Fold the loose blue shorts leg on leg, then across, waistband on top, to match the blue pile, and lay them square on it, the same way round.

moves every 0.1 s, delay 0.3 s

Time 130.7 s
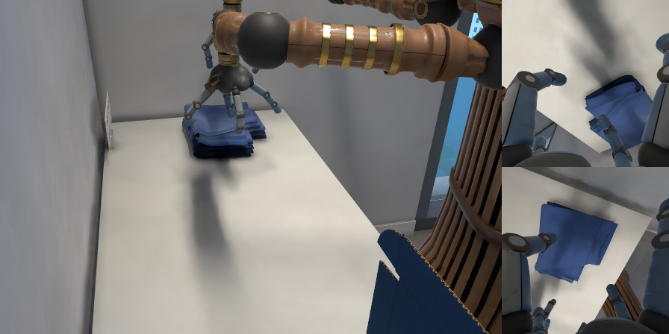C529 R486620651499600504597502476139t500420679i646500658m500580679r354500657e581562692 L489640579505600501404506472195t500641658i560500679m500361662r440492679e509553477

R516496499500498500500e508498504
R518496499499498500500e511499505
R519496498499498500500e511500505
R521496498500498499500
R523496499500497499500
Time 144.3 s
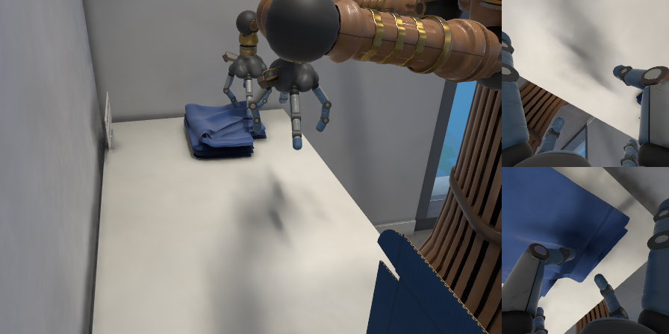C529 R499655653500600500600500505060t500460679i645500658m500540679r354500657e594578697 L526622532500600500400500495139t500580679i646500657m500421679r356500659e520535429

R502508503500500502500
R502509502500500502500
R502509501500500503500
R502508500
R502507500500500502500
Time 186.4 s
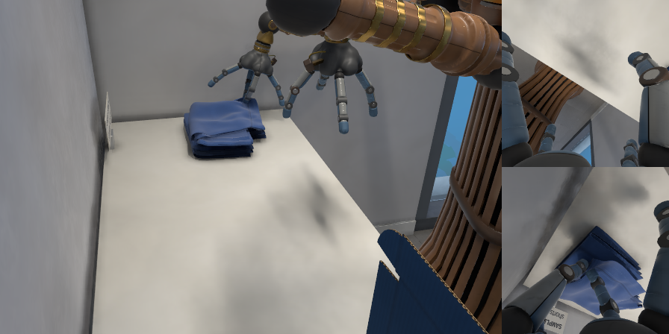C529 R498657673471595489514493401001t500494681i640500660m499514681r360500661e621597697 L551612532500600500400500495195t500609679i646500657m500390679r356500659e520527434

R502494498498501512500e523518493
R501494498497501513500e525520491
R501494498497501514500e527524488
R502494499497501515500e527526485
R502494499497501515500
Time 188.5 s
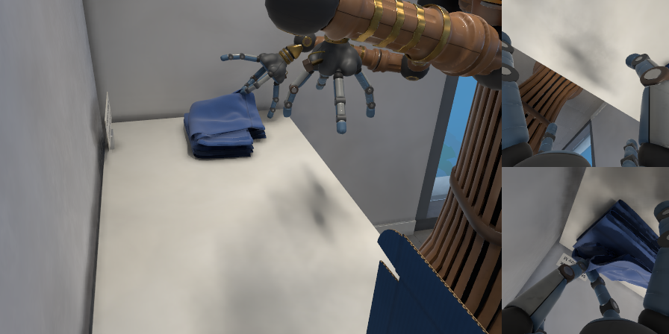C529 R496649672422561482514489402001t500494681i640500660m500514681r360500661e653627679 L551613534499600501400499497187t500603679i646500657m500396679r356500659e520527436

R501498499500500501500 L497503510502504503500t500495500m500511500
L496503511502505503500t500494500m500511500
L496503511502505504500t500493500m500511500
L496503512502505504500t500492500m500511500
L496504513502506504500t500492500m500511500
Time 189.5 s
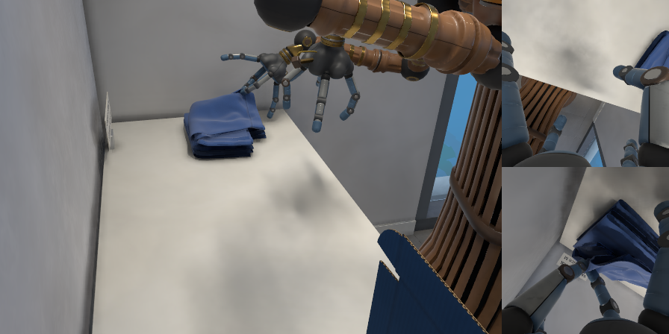C529 R496649673422560482514489402001t500494681i640500660m500514681r360500661e653627679 L545617548487599507402486516128t500578679i646500657m500430679r356500659e516528447

L494506516502507505500t500489500m500513500
L493506517503507505500t500488500m500513500
L493507516503508505500t500488500m500513500
L493508516503508505500t500488500m500513500
L493508517503507506500t500487500m500514500
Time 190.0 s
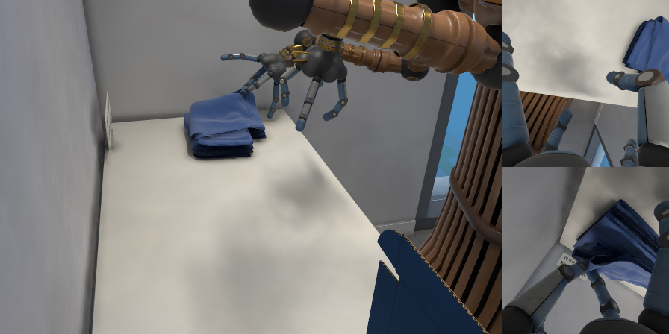C529 R496649673422560482514489402001t500494681i640500660m500514681r360500661e653627679 L541620557480597513407477528094t500563679i646500657m500450679r356500659e514530455

L493508517503507506500t500487500m500514499
L493508517503508505500t500487500m500512499
L493509517503508505500t500487500m500507499
L493509517503508506500t500487500m500504500
L493510517503508506500t500490500m500501500
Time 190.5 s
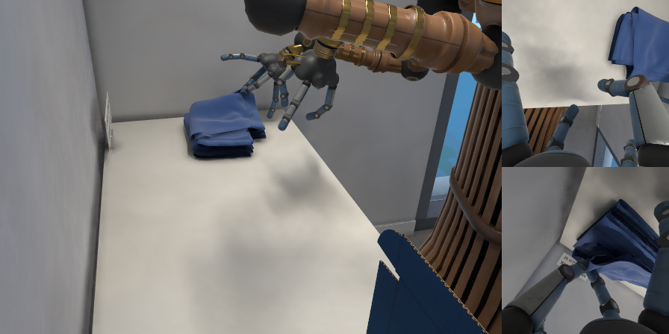C529 R496649673422560482514489402001t500494681i640500660m500514681r360500661e653627679 L536625568473594520415467540054t500543679i646500657m500470679r356500659e512533461

L493510517503508505500t500494497i497500502m500512495r500499500
L492510517503508505500t500498500i499500500m500501500r498500498
L492510516503508506500t500496498i500500501m500504498r499500499
L492510517503507506500t500490496i497500503m500510494r502500501
L493511516503507505500t500499501i501500499m500496502r498500498
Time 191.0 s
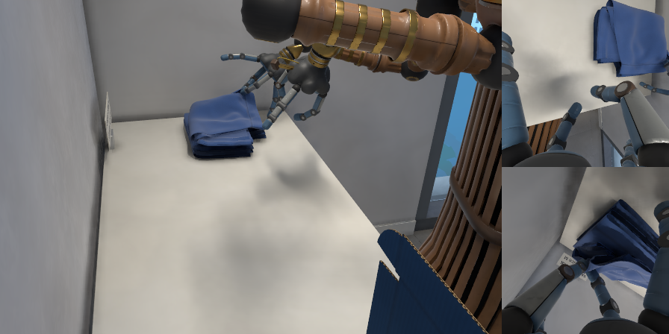C529 R496649673422560482514489402001t500494681i640500660m500514681r360500661e653627679 L531631579468590529426457551027t500527678i644500659m500480677r356500659e511538467

L493511516503508505500t500499500i499500501m500502500r498500498
L492511516503508505500t500504503i503500498m500491505r497500497
L493511515503507505500r495500496e499509508
L493511514503507505500r497500497
L493510515503507505500
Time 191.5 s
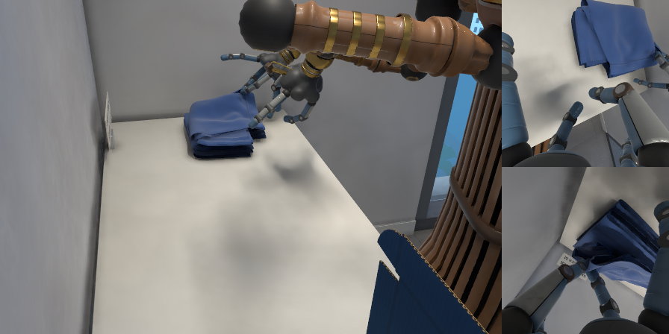C529 R496649673422560482514489402001t500494681i640500660m500514681r360500661e653627679 L526637589464585538439448559022t500522677i644500659m500481677r359500662e510544472

L493511514503507505500m500499500r495500496
L493511514503507505500r497500497
L493510513503506504500
L493510512502506504500r495500496
L494510512502506504500e500509507
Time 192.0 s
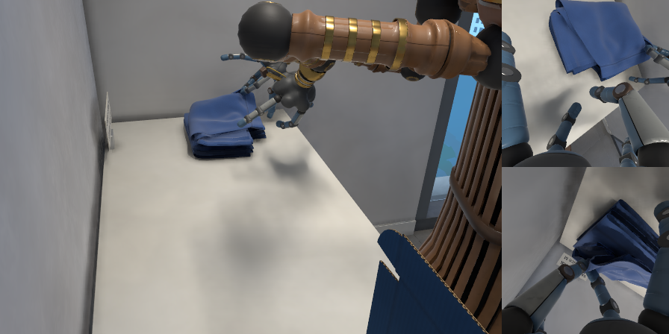C529 R496649673422560482514489402001t500494681i640500660m500514681r360500661e653627679 L521644598463580547452440565029t500525679i646500658m500476679r359500662e509549475

L495509511502506504500e500508506
L495508510502505504500r495500496e500510505
L495509510502505503500e500509505
L495509509502505503500r498500498
L496507508502504503500
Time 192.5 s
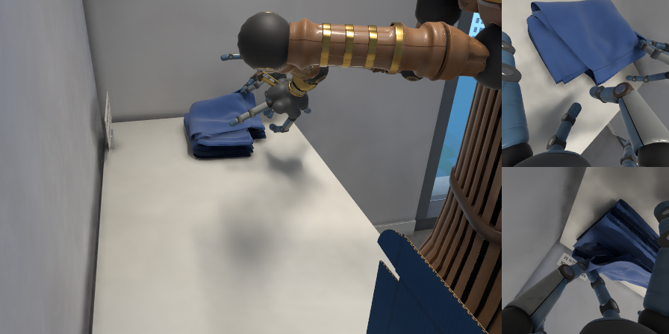C529 R496649673422560482514489402001t500494681i640500660m500514681r360500661e653627679 L517649606463576554465435567030t500525679i646500658m500475679r356500660e509555478

L497506507502503503500
L496506506502503502500
L497505505501503502500
L498504504501503502500
L499502502
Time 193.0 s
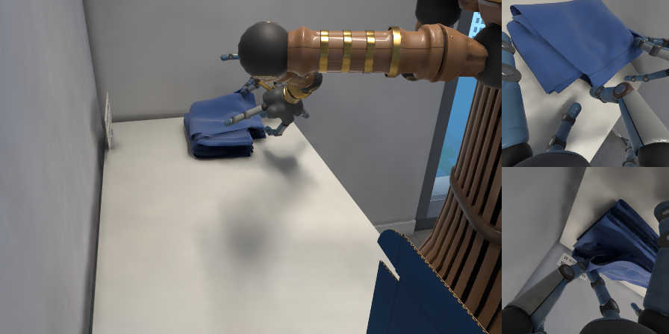C529 R496649672422560482514489402001t500494681i640500660m500514681r360500661e654627679 L514654611463572559474431568030t500525679i646500658m500475679r354500657e509559481

L500500500
hold
hold
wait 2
L502498499
hold
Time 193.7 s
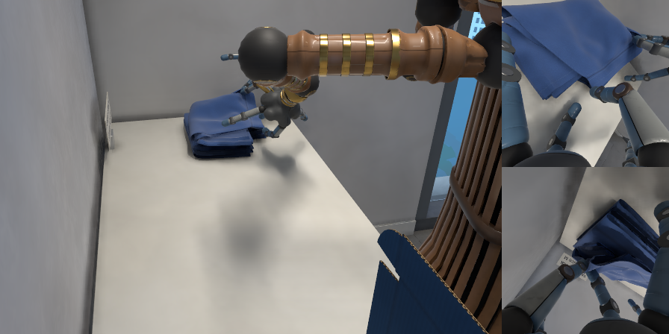C529 R496649672422560482514489402001t500494681i640500660m500514681r360500661e654627679 L513656613464571561477430568030t500525679i646500658m500475679r354500657e509562481

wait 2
L498502503
L496505506
L494508509e501504511
L492509511e501505511
L490508512e502507514
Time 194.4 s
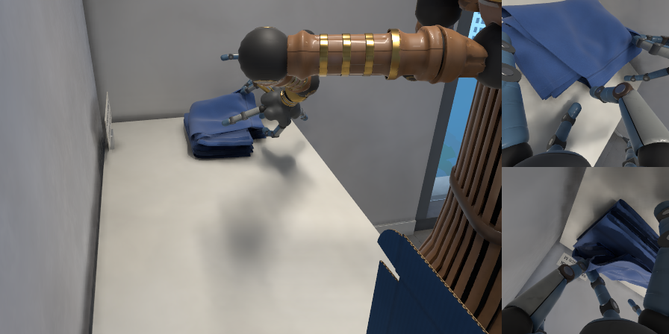C529 R496649672422560482514489402001t500494681i640500660m500514681r360500661e654627679 L513656614464571561477430568030t500525679i646500658m500475679r354500657e509562481

L490507514e502505514
L490504515e502503514
R502499499 L490501515e502500514
L492499514e502499514
L492499513e503500515
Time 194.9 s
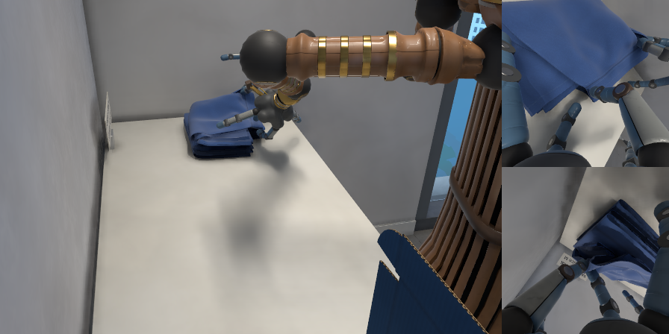C529 R496649672422560482514489402001t500494681i640500660m500514681r360500661e653627679 L508661621464571560477430568030t500525679i646500658m500475679r354500657e510565488

L494499512
L495499509m500497501
L498499506m500499500
L499498505m500498501
L500498502m500498501
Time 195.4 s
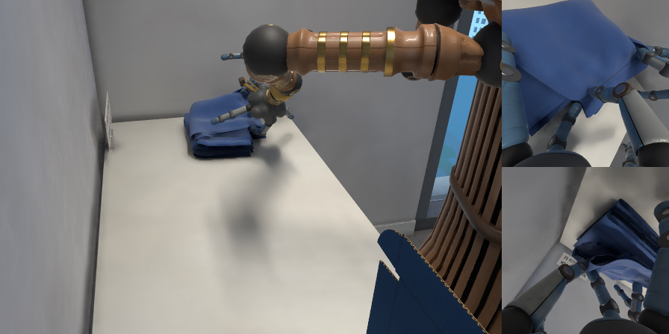C529 R496649673422560482514489402001t500494681i640500660m500514681r360500661e654626679 L503661629464571560477431568029t500525679i646500658m500476679r354500657e511564495

hold
hold
Lm499499500
Lt500497500m499503500
Lt500495500m500505500
Lt500495500m500505500
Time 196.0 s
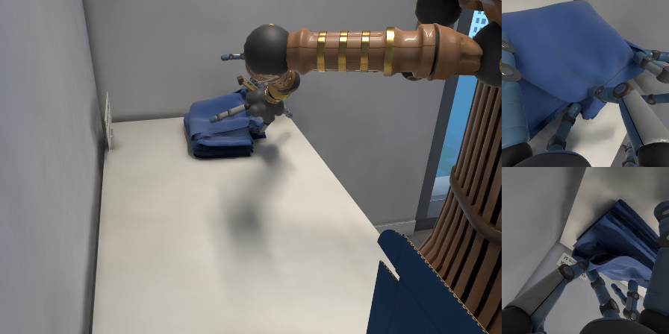C529 R496649672422560482514489402001t500494681i640500660m500514681r360500661e654627679 L502661632464571560477430568030t500525679i646500658m500475679r354500657e511564497

Lt500495500m500506500
Lt500495500m500506500
Lt500495500m500506500
Lt500495500m500507499
Lt500494500m500507499
Lt500494500m500507499
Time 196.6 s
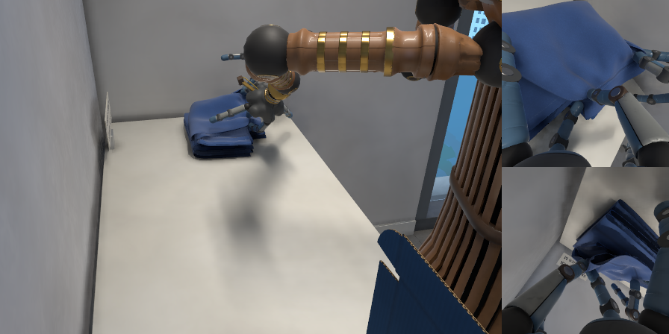C529 R496649672422560482514489402001t500494681i640500660m500514681r360500661e654627679 L502661632464571561477430568016t500517679i646500658m500482680r354500657e511564497

Lt500494499m500506499
Lt500494499m500507500
Lt500493500m500508501
Lt500493500m500510499
Lt500491496i499500501m500517493r502500501
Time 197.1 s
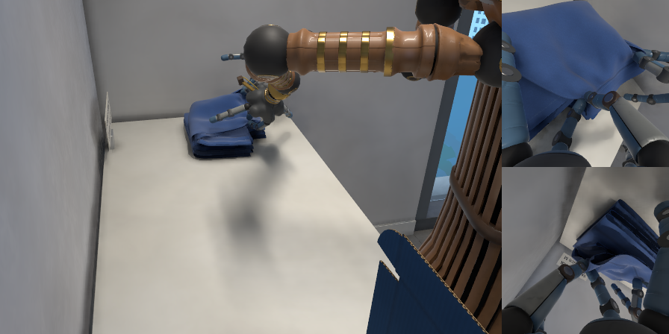C529 R496649672422560482514489402001t500494681i640500660m500514681r360500661e654627679 L502661632464571561477430568001t500509680i646500658m500489680r354500657e511564497

Lt500481487i496500503m500534480r506500505
Lt500471477i492500506m500549464r508500506
Lt500468475i492500506m500552460r508500506
Li492500506m500551460r508500506
Lt500469476i492500506r508500505
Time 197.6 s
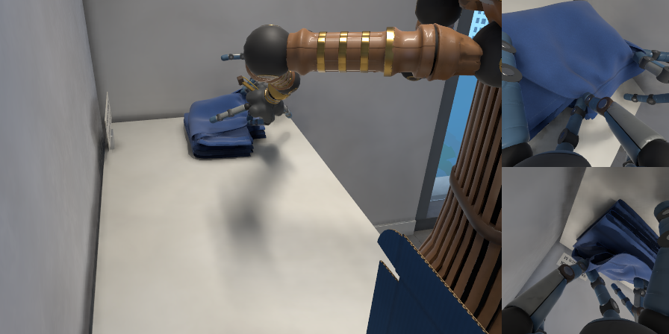C529 R496649672422560482514489402001t500494681i640500660m500514681r360500661e654627679 L502661632464571561477430568000t500505681i646500658m500492683r355500658e511564497

Li492500505r508500505
Li492500505r508500505
Lt500469477i493500504m500550461r507500504
R501499500501500498500 L502499497t500481485i501500500m500535475r499500500
R502500500501500496500 L503498494499501499500t500505497i512500492m500505491r489500493
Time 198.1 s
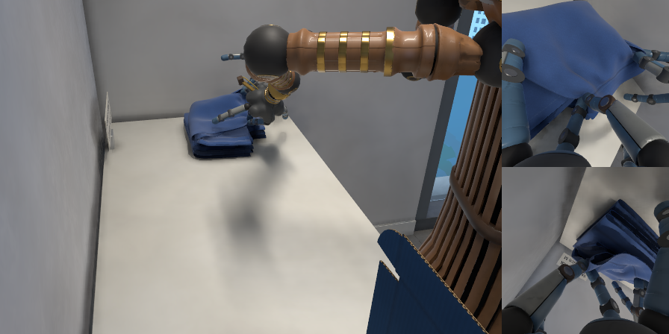C529 R496649672422560482514489402001t500494681i640500660m500514681r360500661e654627679 L502661632464571561477430568000t500505680i632500668m500493682r369500668e511564497

R502502500501501494500 L504497492498501499500t500521499i516500489m500480498r482500487
R502503500501501493500 L505497491497502499500t500519501i515500489m500476500r485500489
R503503501502500492500 L506496490497502498500t500517502m500478501r492500494
R503503502502500490500 L506495489496502498500r496500497
R503504501502501489500 L506494489496502498500
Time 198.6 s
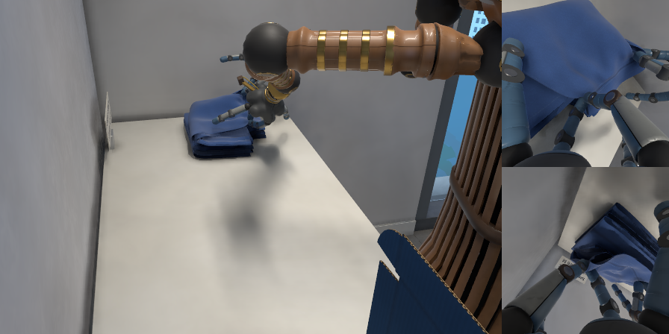C529 R497650673425564483513489401001t500494681i640500660m500514681r360500661e652624681 L503661630465572560477432569000t500512677i637500665m500493678r364500665e511563496

R503505501502501490500 L506493490496502497500i502500498
R503506501502500490500 L505491490496502498500e502475505
R503507502503500489500 L505490491496502498500e502476504
R503507502502500489500 L505489493496502498500e502480503
R503507501502501490500 L504489493496502498500i503500497e503480504
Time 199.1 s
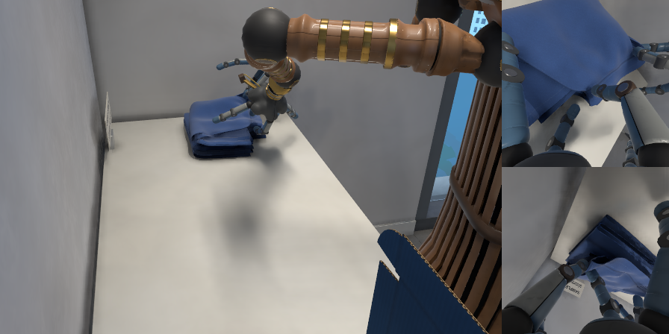C529 R498654674438577486510490401001t500494681i640500660m500514681r360500661e645616688 L506659624470577556478437575039t500529679i644500659m500471679r354500657e511554494

R503507501502501491500 L504490494496502498500e504479506
R503506501502500492500 L503490495497502498500
R503504501502500494500 L503490496498502499500
R502503500501500495500 L502493496498501499500
L501495497
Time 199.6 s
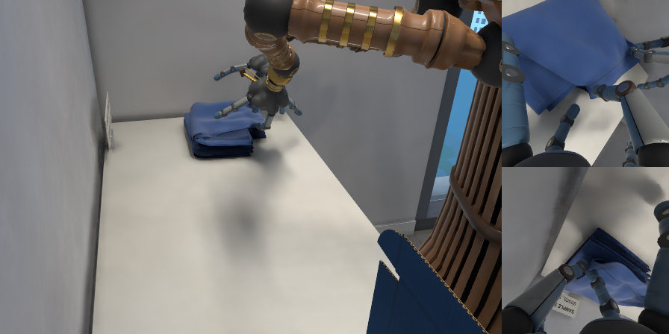C529 R500659676454588490507492401001t500494681i640500660m500514681r360500661e636608693 L508654620475582551478443580039t500529679i644500660m500471679r354500657e512542495

R501500499
hold
hold
Rt500491502m500507501
hold
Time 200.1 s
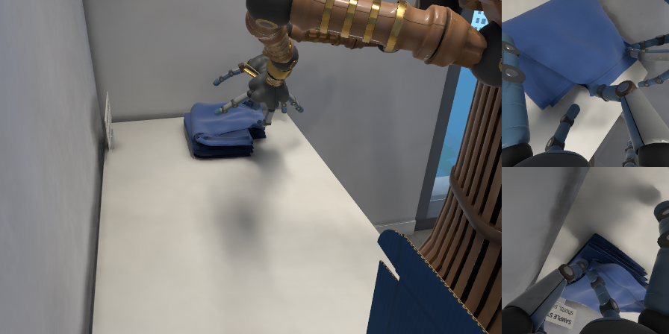C529 R501661676461591491507493400001t500494681i640500660m500514681r360500661e632605694 L508651619477584550479446581039t500529679i644500660m500471679r354500657e513538495

Rt500490502m500507501
Rt500490501m500507500
Rt500490500m500504499
Rt500490500m500501498
Rt500496498
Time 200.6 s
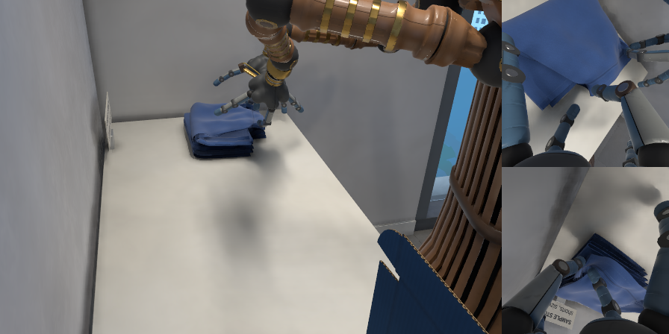C529 R501661676461591491507493400015t500486683i640500660m500520681r360500661e632605694 L508651619477584550479446582039t500529679i644500660m500471679r354500657e513538495

Rt500502496
hold
Rt500502498
hold
hold
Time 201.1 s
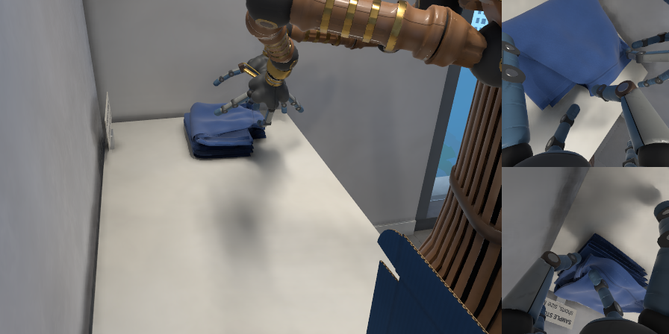C529 R501661676461591491507493400027t500476681i640500660m500523679r360500661e632605694 L508651619477584550479446581039t500529679i644500660m500471679r354500657e513538495

R502494499500501501500
R502489499499503501500
R504485499498504501500
R505482499497504502500
R507480499497504503500
R510480498497505502500
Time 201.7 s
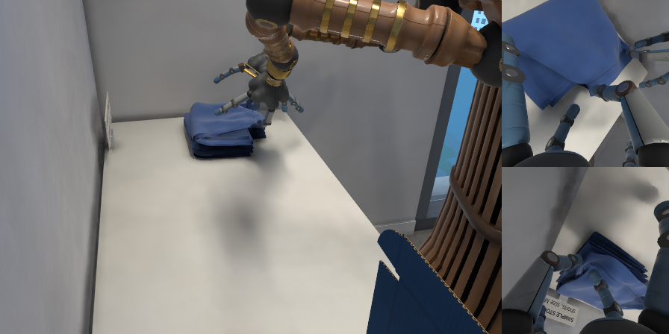C529 R501658676459591491504492400025t500478679i640500660m500523679r360500661e633605694 L508651619477584550479446581039t500529679i644500660m500471679r354500657e513538495

R512481498497505502500
R514482498497505502500e514498500
R515484497497505502500
R515485497497504502500
R513488497497503502500
